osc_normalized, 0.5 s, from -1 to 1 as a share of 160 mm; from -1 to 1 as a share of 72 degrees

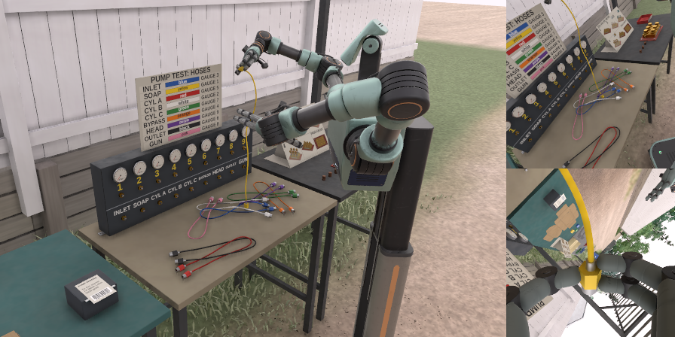R 460 -416 626, 36 86 -36, -53 51 68, 13, tips 0 -17 129, 12 14 131, -12 14 131. L 351 98 553, 4 -94 -34, -91 11 -40, 126, tips 0 102 126, 12 -103 129, -12 -103 129. Base. Camera 390 1317 981, 0 -91 -42, -100 -2 3

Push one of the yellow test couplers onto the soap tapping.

[0.000, -0.134, -0.214, 0.087, -0.016, 0.045, 1.00, 0.000, 0.000, 0.000, 0.000, 0.000, 0.000, 0.000, 0.000, 0.000, 0.000, 0.000, 0.000, 0.000, 0.000, 0.000, -1.00, 0.000, 0.000, 0.000, 0.000, 0.000, 0.000, 0.000, 0.000, 0.000, 0.000, 0.000, 0.000]
